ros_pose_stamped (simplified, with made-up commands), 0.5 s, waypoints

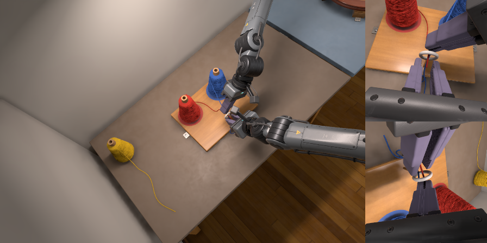R 480 -266 111, 59 1 -81, 81 6 59, 2. L 483 -218 98, 7 -70 -71, -100 -9 0, 19. Base. Camera 734 125 1056, -9 -43 -90, -81 56 -19
right_pose: {position: {x: 0.4800, y: -0.2664, z: 0.1114}, orientation: {x: 0.652, y: 0.692, z: 0.217, w: 0.221}}
right_gripper: {position: 0.0020}
left_pose: {position: {x: 0.4830, y: -0.2178, z: 0.0983}, orientation: {x: 0.683, y: -0.622, z: 0.284, w: 0.256}}
left_gripper: {position: 0.0192}
base: {forward: 0.0000, left: 0.0000, turn_left: 0.000}

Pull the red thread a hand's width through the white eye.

right_pose: {position: {x: 0.4801, y: -0.2664, z: 0.1115}, orientation: {x: 0.652, y: 0.692, z: 0.218, w: 0.221}}
right_gripper: {position: 0.0260}
left_pose: {position: {x: 0.4831, y: -0.2176, z: 0.0985}, orientation: {x: 0.683, y: -0.622, z: 0.284, w: 0.256}}
left_gripper: {position: 0.0000}
